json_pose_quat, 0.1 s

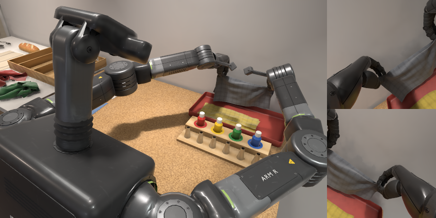R 820 -250 947, 44 3 -90, 89 6 44, 0, tips 16 42 122, 23 57 125, 6 57 125, -11 43 56, -22 42 51. L 818 -45 949, 44 -3 -90, -90 7 -44, 0, tips 17 -46 122, 23 -58 125, 7 -56 124, -10 -43 56, -22 -42 51. Base. Camera -100 -305 1380, 71 43 -56, 54 -84 3
{"right": {"position": [0.820, -0.250, 0.947], "rotation": [0.153, 0.665, 0.711, 0.168], "gripper": 0.000, "thumb": [0.016, 0.042, 0.122], "index": [0.023, 0.057, 0.125], "middle": [0.006, 0.057, 0.125], "ring": [-0.011, 0.043, 0.056], "little": [-0.022, 0.042, 0.051]}, "left": {"position": [0.818, -0.045, 0.949], "rotation": [0.155, -0.663, 0.714, -0.164], "gripper": 0.000, "thumb": [0.017, -0.046, 0.122], "index": [0.023, -0.058, 0.125], "middle": [0.007, -0.056, 0.124], "ring": [-0.010, -0.043, 0.056], "little": [-0.022, -0.042, 0.051]}, "base": [0.000, 0.000, 0.000]}

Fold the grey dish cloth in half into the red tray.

{"right": {"position": [0.817, -0.251, 0.933], "rotation": [0.153, 0.665, 0.712, 0.163], "thumb": [0.017, 0.053, 0.118], "index": [0.022, 0.050, 0.122], "middle": [0.006, 0.049, 0.121], "little": [-0.021, 0.041, 0.052]}, "left": {"position": [0.808, -0.045, 0.940], "rotation": [0.154, -0.662, 0.714, -0.164], "thumb": [0.017, -0.055, 0.119], "index": [0.022, -0.051, 0.122], "middle": [0.006, -0.050, 0.121], "ring": [-0.011, -0.043, 0.056], "little": [-0.021, -0.042, 0.051]}}
